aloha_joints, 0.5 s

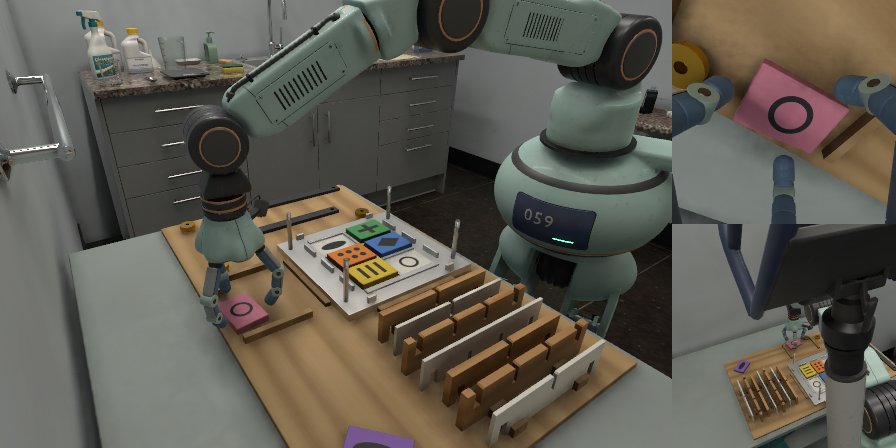R joints 22 67 47 3 60 -105, 613 -261 37, -1 0 -100, 14 99 0, 76, tips 0 -46 146, 40 23 147, -40 23 147. Torso joints 291. Base. Camera 900 217 446, -64 -61 -46, -69 73 -1
[0.386, 1.171, 0.815, 0.045, 1.055, -1.840, 0.54, 0.000, -0.046, 0.146, 0.040, 0.023, 0.147, -0.040, 0.023, 0.147, 0.291, 0.000, 0.000, 0.000]

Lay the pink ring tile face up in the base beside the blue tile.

[0.386, 1.193, 0.801, 0.045, 1.046, -1.840, 0.54, 0.000, -0.046, 0.146, 0.040, 0.023, 0.147, -0.041, 0.023, 0.147, 0.291, 0.000, 0.000, 0.000]
